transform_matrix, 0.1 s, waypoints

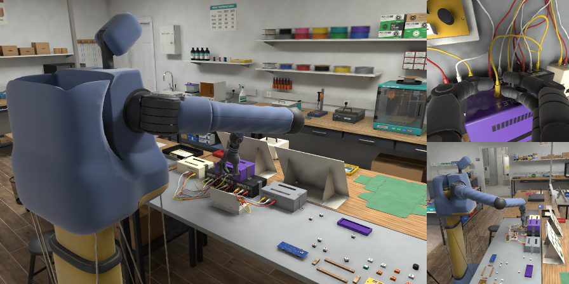R 807 -18 117, 10 29 -95, 21 93 31, 15, tips 0 -19 159, 15 18 160, -15 18 160. Base. Camera -710 -1027 890, 77 56 -30, 59 -81 -1
matrix: -0.974 0.205 0.097 0.807 0.225 0.930 0.292 -0.018 -0.030 0.306 -0.952 0.117; gripper: 0.015; thumb: 0.000 -0.019 0.159; index: 0.015 0.018 0.160; middle: -0.015 0.018 0.160
base: 0.000 0.000 0.000

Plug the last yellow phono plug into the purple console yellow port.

matrix: -0.975 0.216 0.050 0.782 0.222 0.960 0.169 -0.015 -0.012 0.176 -0.984 0.137; thumb: 0.000 -0.020 0.159; middle: -0.015 0.018 0.161
base: 0.000 0.000 0.001
